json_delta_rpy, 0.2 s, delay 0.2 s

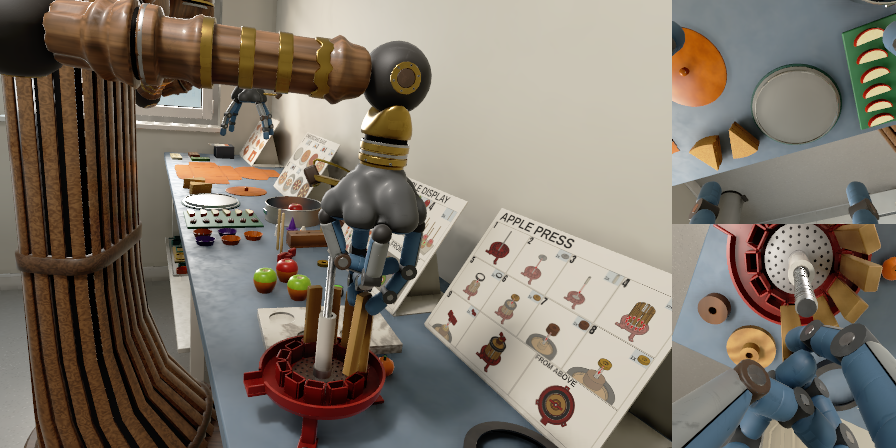R 563 -661 213, -5 -1 -100, 100 8 -5, 0, tips 0 34 119, 18 -2 179, -2 18 180, 18 0 147. L 216 600 287, 0 0 -100, 71 -71 0, 195, tips 0 110 179, 110 0 179, 0 -110 179, -110 0 179. Base. Camera 495 -1229 479, 5 96 -28, 100 -2 9

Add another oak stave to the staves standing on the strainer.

{"right": {"position": {"x": 1.0, "y": 2.4, "z": -2.5}, "rotation": {"roll": 1.7, "pitch": -2.4, "yaw": -1.0}}}
